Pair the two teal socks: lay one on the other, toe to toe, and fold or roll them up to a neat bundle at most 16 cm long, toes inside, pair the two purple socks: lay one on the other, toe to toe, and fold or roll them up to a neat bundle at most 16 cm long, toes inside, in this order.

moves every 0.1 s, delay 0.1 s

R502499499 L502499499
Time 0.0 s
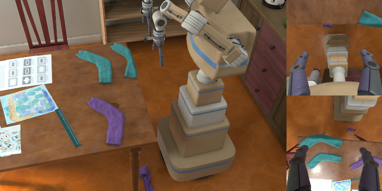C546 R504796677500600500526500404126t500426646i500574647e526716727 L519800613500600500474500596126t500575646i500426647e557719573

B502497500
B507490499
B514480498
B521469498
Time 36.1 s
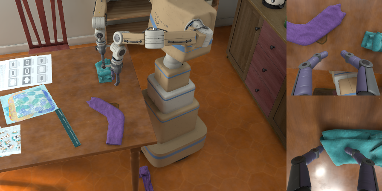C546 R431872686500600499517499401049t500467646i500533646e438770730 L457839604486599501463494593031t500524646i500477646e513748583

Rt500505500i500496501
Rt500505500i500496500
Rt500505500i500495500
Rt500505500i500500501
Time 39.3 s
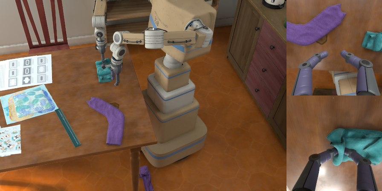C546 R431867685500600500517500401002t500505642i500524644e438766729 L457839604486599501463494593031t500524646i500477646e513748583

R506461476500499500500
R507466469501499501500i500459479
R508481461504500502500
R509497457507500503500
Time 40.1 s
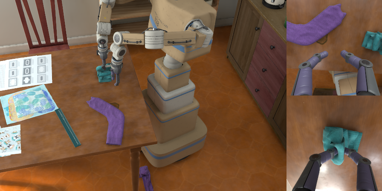C546 R436862660496599511518511402002t500505643i500524645e448766699 L457839604486599501463494593031t500524646i500477646e513748583

R501510499
hold
hold
hold
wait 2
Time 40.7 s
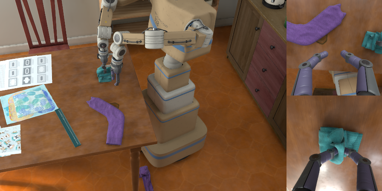C546 R436865659495599510518511402002t500505643i500524645e448768698 L457839604486599501463494593031t500524646i500477646e513748582

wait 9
Rt500523483
Rt500507493i500471488
Rt500479502i500495499
Rt500462503i500511502
Rt500463503i500518503
Rt500475501i500517502
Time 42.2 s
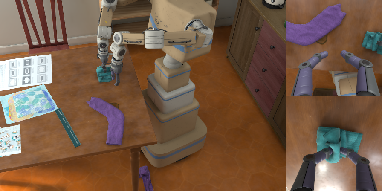C546 R436865659495599510518511402031t500477646i500525646e448768698 L457839604486599501463494593031t500524646i500477646e513748582

Rt500492500i500507500
hold
hold
Rt500501500
hold
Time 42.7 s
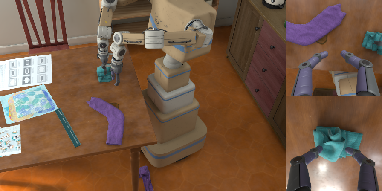C546 R436865659495599510518511402056t500463646i500536646e448768698 L457839604486599501463494593031t500524646i500477646e513748582

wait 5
R501499499500500501500
R503498493498500502500
R505498485495500503500e503497494
R506498477493500505500e505498492
R506497472492500506500
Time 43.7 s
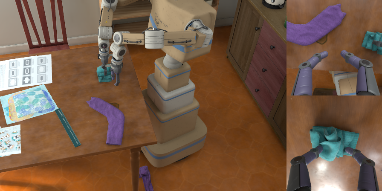C546 R437865655492600506518507402056t500463646i500536646e449767696 L457839604486599501463494593031t500524646i500477646e513748582

R507492471491499505500
R506485475491499504500
R504471487493499499500
R502460503495500494500
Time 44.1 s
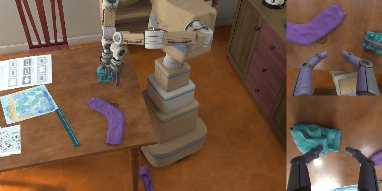C546 R439861643486599494519497402056t500463646i500536646e450764696 L457839604486599501463494593031t500524646i500477646e513748582

R500457520498500493500
R500461533501500494500
R500467542503500495500e488476535
R499472543504500497500e493474531
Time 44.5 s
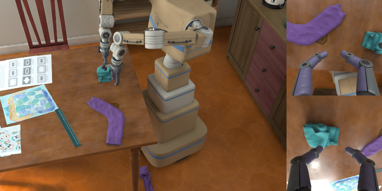C546 R439844652494600492518493402056t500463646i500536646e443754710 L457839604486599501463494593031t500524646i500477646e513748582

R499480535504500498500e498477521
R500487524504500498500
R501493512
hold
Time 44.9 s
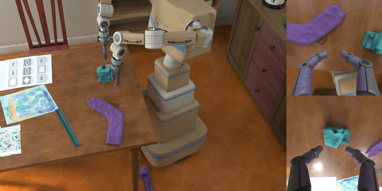C546 R438837665497600496518497402056t500463646i500536646e443747717 L457839604486599501463494593031t500524646i500477646e513748582

R501499501
hold
hold
hold
hold
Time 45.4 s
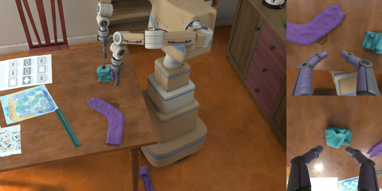C546 R438837665498600497518497402056t500463646i500536646e443747717 L457839604486599501463494593031t500524646i500477646e513748582

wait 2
B498501498
B492503492
B485506482
B476509473
B469512464
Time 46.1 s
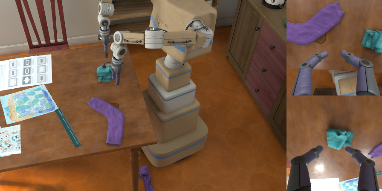C546 R442837669498600497515498401056t500463646i500536646e451747723 L459840608486599501466494594031t500524646i500477646e515748585

B462514456
B456517448
B449521441
B444523435
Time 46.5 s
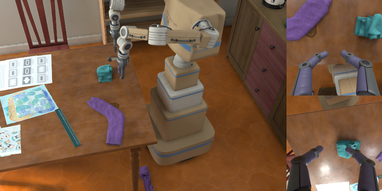C546 R460837686497600497501497400056t500463646i500536646e477747738 L468839623487599503479494598031t500524646i500477646e521748592

B440525430
B435527424
B435528423
B432529420
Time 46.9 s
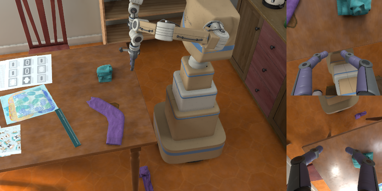C546 R491837705497600498481497402056t500463646i500536646e520747754 L486839642488599506499494600031t500524646i500477646e532748602

B432529421
B432529421
B434529422
B435528423
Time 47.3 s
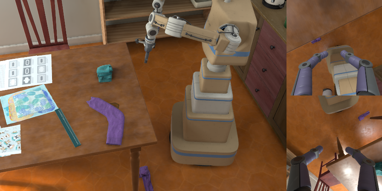C546 R529837719496600499459497409056t500463646i500536646e568747759 L510839658489599508522494597031t500524646i500477646e545748609

B437527425
B440525430
B446522437
B452520443
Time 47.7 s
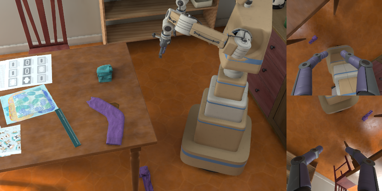C546 R566837724496600500441497419056t500463646i500536646e611747756 L535839668491599510542494591031t500524646i500477646e558748613

B458517450
B464514458
B471511467
B478508476
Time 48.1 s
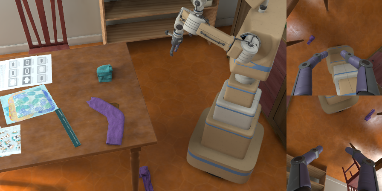C546 R590837723496600500430497428056t500463646i500536646e636747749 L551839672493599512554494584031t500524646i500477646e567748614

B487505485
hold
hold
hold
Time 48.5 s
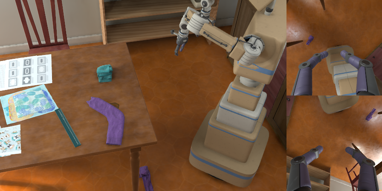C546 R596837722496600500428497431056t500463646i500536646e642747747 L556839673493599512557494582031t500524646i500477646e568748615

hold
hold
hold
hold
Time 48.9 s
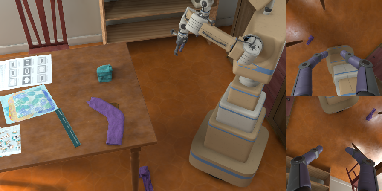C546 R596837722496600500428497431056t500463646i500536646e642747747 L556839673493599512557494582031t500524646i500477646e568748614

L500499498500499500500t500501500i500499500
L500501494500496499500
L499502488500491498500
L497506480499482497500
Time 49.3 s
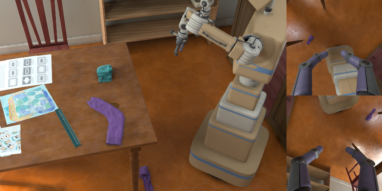C546 R596837722496600500428497431056t500463646i500536646e642747747 L556840671494599511553494584032t500525646i500476646e567749612

L496508473499475497500
L495511468499472496500
L495511466499471496500
L495511466498470496500
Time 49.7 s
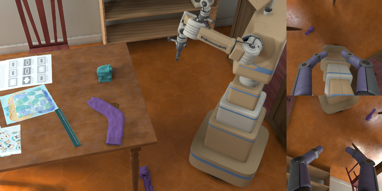C546 R596837722496600500428497431056t500463646i500536646e642747747 L554844660495600509521493597033t500525646i500476646e562752604

L495511466497470496500
L494510467497470497500
L495511467498470498500
L495511467498470498500
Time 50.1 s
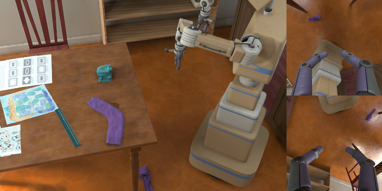C546 R596837722496600500428497431056t500463646i500536646e642747747 L551849646497600504477496597033t500525646i500476646e558757594

L495511468498471498500
L495511469498471498500
L496512468499470498500
L496513468499469499500
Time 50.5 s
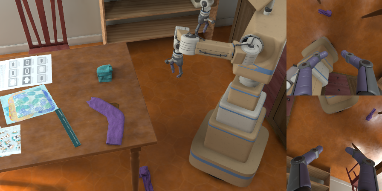C546 R596837722496600500428497431056t500463646i500536646e642747747 L549854633500600501439499579033t500525646i500476646e556762583

L497514469499470499500
L497515469498470499500e500509480
L498515470498470499500
L499516471498470500500
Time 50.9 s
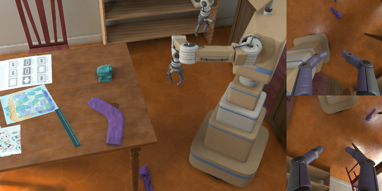C546 R596837722496600500428498431056t500463646i500536646e642747747 L547861620501600499411502546033t500525646i500476646e556766573

L500518471498470500500
L500518472498470500500
L500519473499470500500
L501520474499470501500
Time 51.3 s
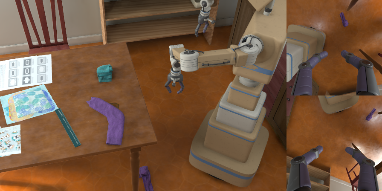C546 R596837722496600500428498431056t500463646i500536646e642747747 L547869608503600498400503504033t500525646i500476646e557772564

L502521474499470501500
L502521475499471501500
L503523475499470500500
L504524476499470500500
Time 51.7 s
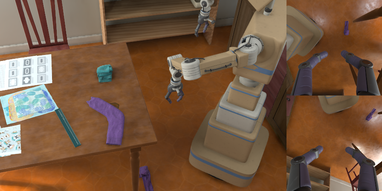C546 R596837722496600500428498431056t500463646i500536646e642747747 L547878597503600497408502462033t500525646i500476646e560779557

L504524477498470501500
L505524478498470503500
L505524479499471505500e507512490
L505524479499472508500
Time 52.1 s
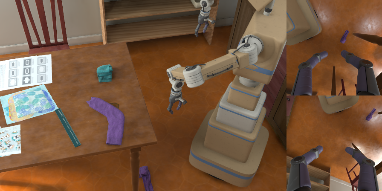C546 R596837722496600500428498431056t500463646i500536646e642747747 L548889588502600496432499426033t500525646i500476646e563785552

L506524479499471510500
L506524480500471510500
L506524479501472511500
L506524479502472511500
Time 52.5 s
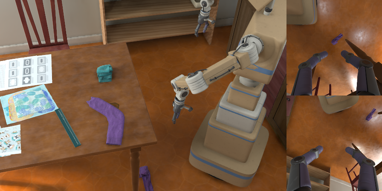C546 R596837722496600500428498431056t500463646i500536646e642747747 L550900579491599494469492405033t500525646i500476646e568791547

L506524480502473511500
L505524479503472511500
L505522481504475511500
L504516485504481509500
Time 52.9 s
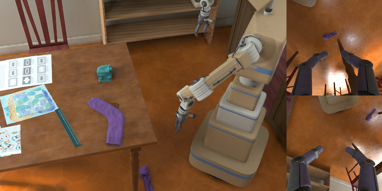C546 R596837722496600500428498431056t500463646i500536646e642747747 L551911570479597491509493401033t500525646i500476646e573798543

L504511490503487506500
L502504495501493503500
hold
hold
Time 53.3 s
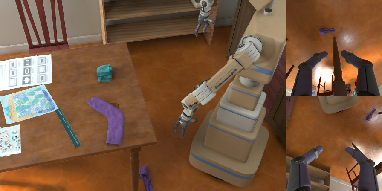C546 R596837722496600500428498431056t500463646i500536646e642747747 L552915567474596490526497403033t500525646i500476646e575800542

hold
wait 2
L502499502
hold
hold
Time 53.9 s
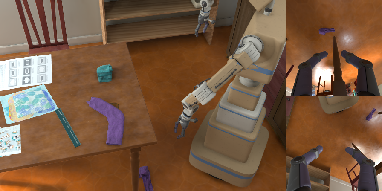C546 R596837722496600500428498431056t500463646i500536646e642747747 L552915567474596490525497403033t500525646i500476646e575800542

L501498500
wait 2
R502501500e499506500 L501501500
R502506500e499515502 L501505500e502509498
R502512500e498523503 L501510500e505516496
R501516501e498527503 L501515500e506521495
